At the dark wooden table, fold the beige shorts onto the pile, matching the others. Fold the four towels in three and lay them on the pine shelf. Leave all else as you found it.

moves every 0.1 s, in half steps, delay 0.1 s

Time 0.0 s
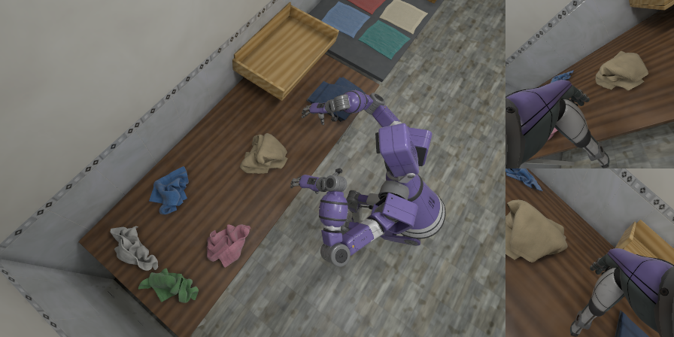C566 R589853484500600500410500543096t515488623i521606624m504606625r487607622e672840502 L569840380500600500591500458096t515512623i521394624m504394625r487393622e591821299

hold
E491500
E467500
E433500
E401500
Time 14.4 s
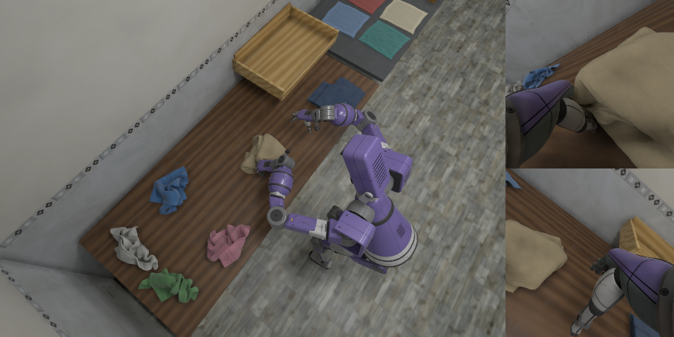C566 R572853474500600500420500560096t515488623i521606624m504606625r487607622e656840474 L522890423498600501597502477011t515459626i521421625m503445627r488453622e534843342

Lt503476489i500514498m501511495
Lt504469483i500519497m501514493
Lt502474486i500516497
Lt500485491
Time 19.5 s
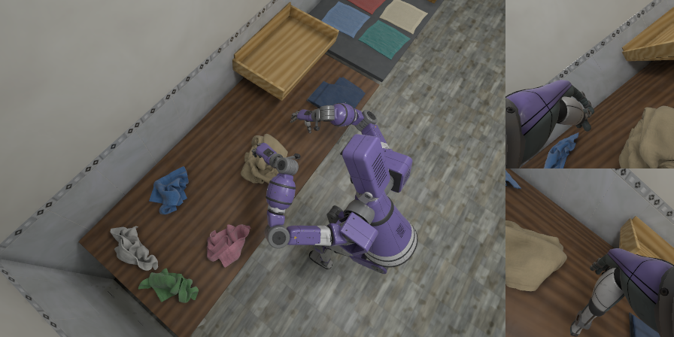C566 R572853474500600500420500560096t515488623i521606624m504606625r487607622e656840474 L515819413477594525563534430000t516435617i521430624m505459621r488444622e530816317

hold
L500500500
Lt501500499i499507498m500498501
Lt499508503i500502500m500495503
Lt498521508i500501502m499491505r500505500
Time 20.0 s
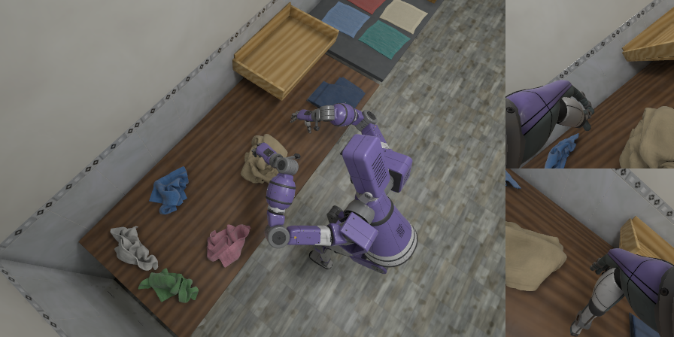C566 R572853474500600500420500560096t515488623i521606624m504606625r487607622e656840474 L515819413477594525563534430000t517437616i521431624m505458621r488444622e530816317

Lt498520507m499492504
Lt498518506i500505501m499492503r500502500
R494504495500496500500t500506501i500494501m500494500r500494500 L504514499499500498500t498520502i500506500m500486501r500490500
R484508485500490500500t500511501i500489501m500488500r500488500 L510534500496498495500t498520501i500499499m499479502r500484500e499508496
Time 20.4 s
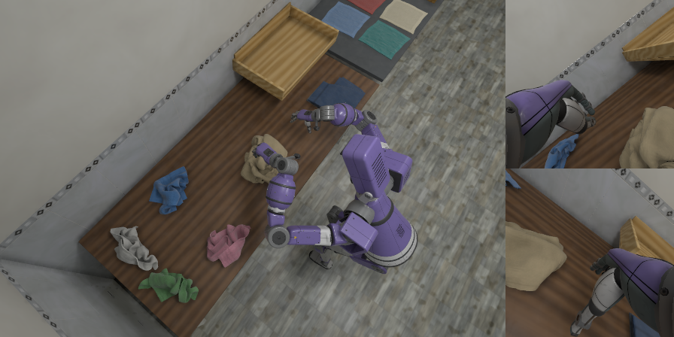C566 R572853474500600500420500560096t515488623i521605624m504606625r487607622e656840474 L515819413477594525563534430000t516456623i521434626m504449625r488447622e530817317

R479510478500486500500t500511501i500488501m500488500r500488500 L514548499494498492500t499521500i500491499m500479500r500480500e500506500
R478510477500486500500t500512500i500488500m500488500r500488500 L514552499491498492500t500519501i500485500m500482500r500482500
R478512477500486500500t500504500i500499500m500499500r500494500 L514550499492498493500t501518501i500483500m501484499
R478512477500484500500t500515500i500493500m500496500r500495500 L514550499492498493500t501514501i500487500m500487500r500488500
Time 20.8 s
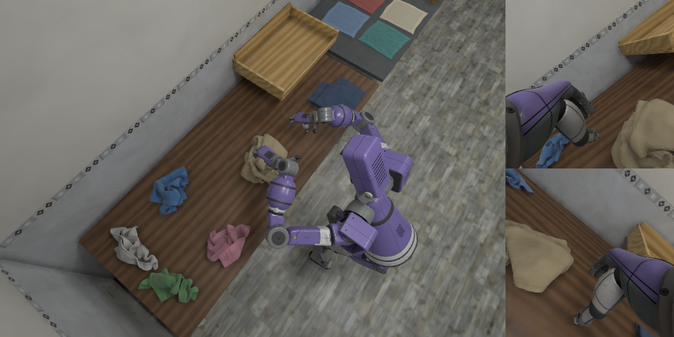C566 R567855469500600500414500552073t515503624i521590626m504591625r488591622e652842473 L518830413481596520566527430042t515481624i521424626m504424626r488424622e530819317

R479512478500484500500t500503500i500497500m500496500r500497500 L516550498492498493500t500509500r500490500
R476512478500486500500t500509500i500495500m500496500 L517550500492496493500m500496500
R476510478500486500500t501518498i500489499m500492499 L514550499492496493500
R478510477500486500500t500498500i500499500m500498500 L514550499492498493500
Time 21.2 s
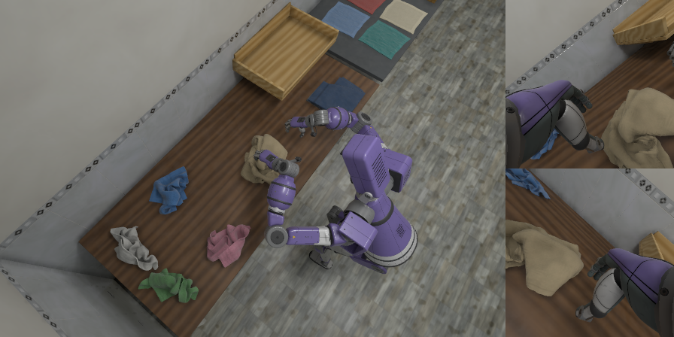C566 R562858464500600500409500541061t515511625i521586626m504588625r488588622e648843472 L522841412486598514569520430063t515492625i521414626m504414625r487413622e529823318

R478512477501486502500i500502500 L514548499494498492500
R479512478501486502500i500506500 L514548499494498492500e500512503
R479512478500486500500 L514550499492498493500
R476510478500484500500 L514550499492498493500
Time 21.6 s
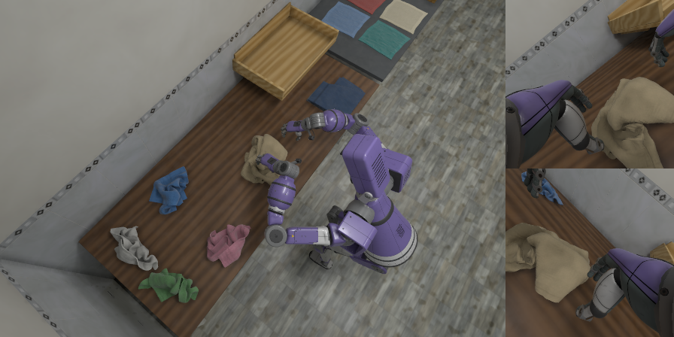C566 R558860460500600500405500533062t515509625i521585626m504586625r488587622e646844471 L525850412491599510570513430064t515493625i521414626m504413625r487413622e529826319

R476510478498484501500 L516550501492498493500
R478512477498486501500 L514548499492498493500
R479512478500486500500 L516548498494498492500
R479510478500486500500 L516550498494496492500
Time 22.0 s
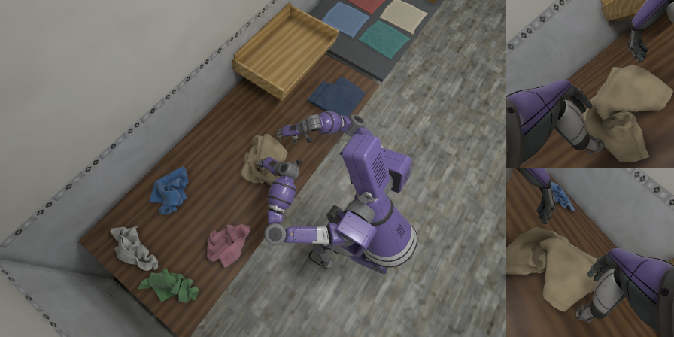C566 R552863454500600500402500520063t515508625i521586625m504586625r488587622e640846469 L529863411497600503572505431064t515493625i521414626m504413625r487413622e529832321

R482520483500490500500 L510546500494498495500
R487534490 L504540502e501512502
R490544493 L501538502e502512496
R491546494 L502538499e503516498
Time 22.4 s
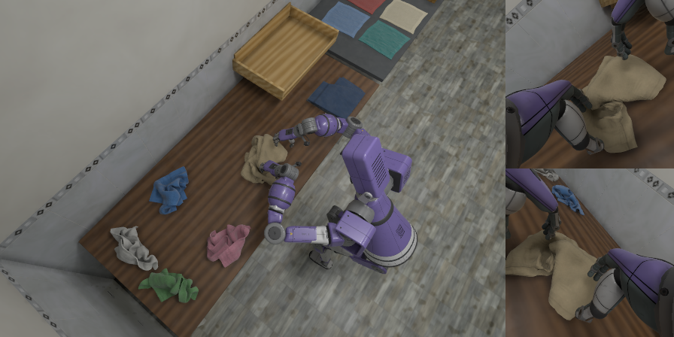C566 R548868451500600500401500514063t515508625i521586625m504586625r488587622e639849468 L531873411500600500573500432064t515493625i521414626m504413625r487413622e530835321

R490546497 L500536500e502518496
R490546497 L501536502e502518496
R491544494 L501536502e503516498
R491542494 L500536500
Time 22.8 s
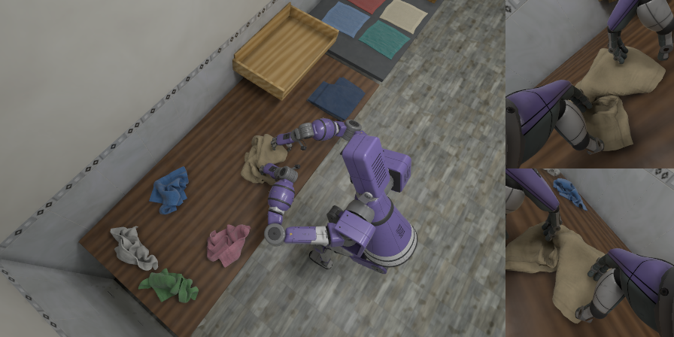C566 R546879450500600500401500514063t515508625i521586625m504586625r488587622e639853466 L531881411500600500573500432064t515493625i521414626m504413625r487413622e531839321

R493538498 L500532500
R497528500 L500522500
R500522500 L501516502
R500518500 L500514500
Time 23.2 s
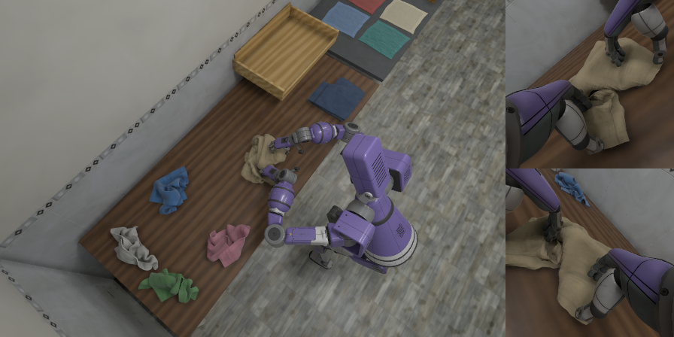C566 R545886449500600500401500514064t515508625i521586625m504586625r488587622e639856465 L531887411500600500573500432064t515493625i521414626m504413625r487413622e531842321

R500520500 L500516500
R500522500 L500516500
R502518499 L500512500
R503514500
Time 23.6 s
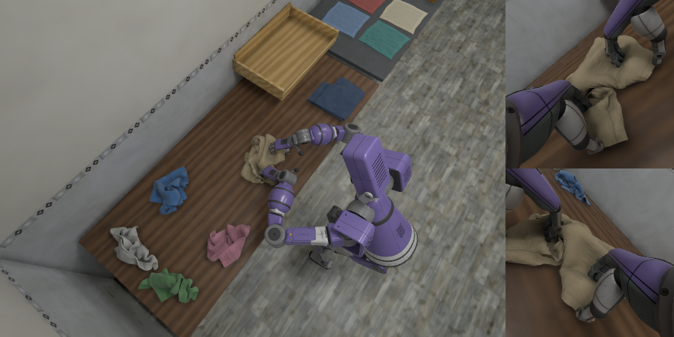C566 R544889449499600500401499514063t515508625i521586625m504586625r488587622e640857464 L531890412499600500573500432064t515493625i521414626m504414625r488413622e531843321

Rm500501501r500499500 Li499500500r500500499
hold
Rm500502501
R503510500500500503500 L500504500501500502500
R504508499501500512500 L500502500504500502500r500501500
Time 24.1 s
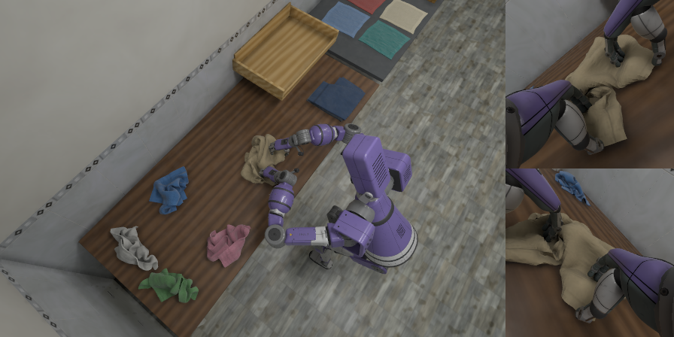C566 R544889449498600501401497514064t515507625i521587625m504586625r488587622e641858464 L531890412499600500573501432064t515493624i521414625m504414625r488413621e532843320

R504506499501500512500 L500502500504500502500m500499500
R503504500m500502502 L500502500501500502500
Lr500500501
Ri500499500
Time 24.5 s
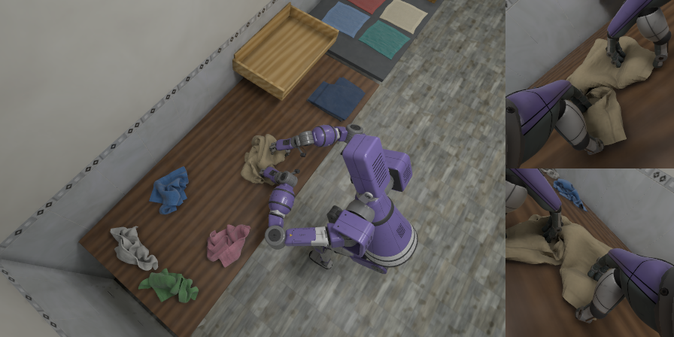C566 R545889449490600502401490514064t515507625i521587625m504587625r488587622e644859465 L531890412497600503573504432064t515493624i521414625m504414625r488413621e532844320

hold
Rm500501500
Li501499500
hold
Rt500505500i500495500m500495500r500495500 Lt500495500i500504500m500505500r500505500
hold
R500506500i500495500m500495500r500495500 Li500505500m500505500
R500506500498500497500t500504500i500495500m500495500r500495500 Lt500496500i500505500m500505500r500505500
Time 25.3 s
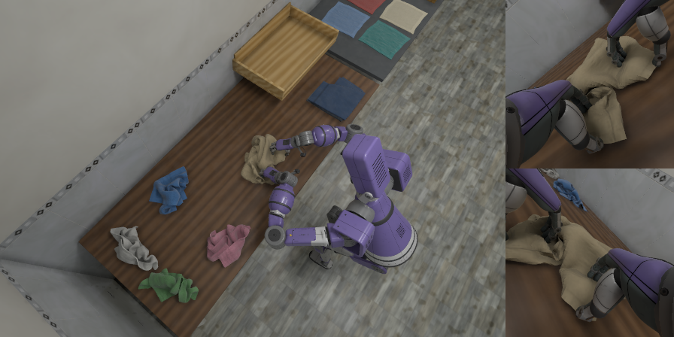C566 R545889449490600502401490514057t515511625i521583625m504584625r488583622e644859465 L531890412497600502573504432057t515489625i521416625m504417625r488417622e532844320

Rt500504500i500495500m500495500r500495500 L500502500t500496500i500505500m500505500r500505500
Rt500504500i500495500m500495500r500495500 Lt500496500i500505500m500505500r500505500
Rt500504500i500495500m500495500r500495500 Lt500496500i500505500m500505500r500505500
Rt500504500i500495500m500495500r500495500 L500502500499500498500t500496500i500505500m500505500r500506500
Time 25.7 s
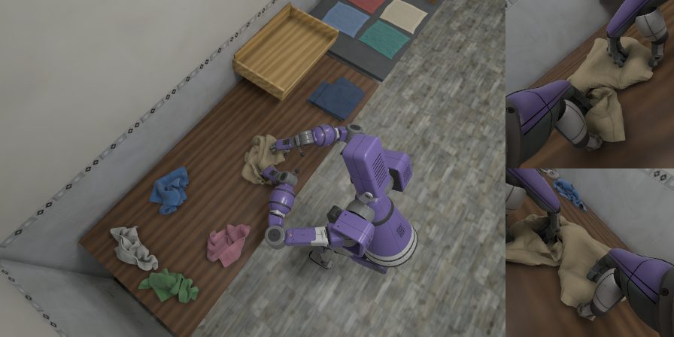C566 R545889449491600501401491514048t515515625i521578625m504580625r488578622e644859465 L531890412497600502573504432048t515485625i521421626m504423625r488422622e532844320

R502506499499500496500t500504500i500495500m500495500r500495500 Lt500496500i500505500m500505500r500506500
Rt500504500i500495500m500495500r500495500 Lt500496500i500505500m500505500r500506500
Rt500504500i500495500r500495500 Lt500496500i500506500m500505500r500506500
R501508502t500504500i500495500m500496501r500494500 Lt500496500i500506500m500505500r500506500
